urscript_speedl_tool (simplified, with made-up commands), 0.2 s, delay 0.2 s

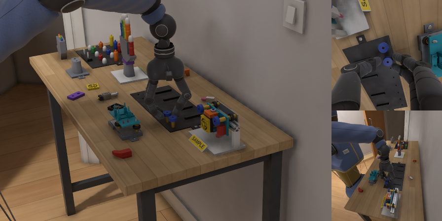R -30 716 1528, 0 100 0, -100 1 -8, 27, tips 0 -26 177, 15 24 178, -15 24 178. Base. Camera 759, -2 42 91, 100 5 0

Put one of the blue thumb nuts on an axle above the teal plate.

speedl(in_tool([0.000, 0.000, 0.000, 0.00, 0.00, 0.00]), a=5)
rq_move(235)
set_thumb([0.000, 0.016, 0.000])
set_index([0.000, -0.015, 0.000])
set_middle([0.000, -0.020, 0.000])
set_base([0.000, 0.000, 0.00])
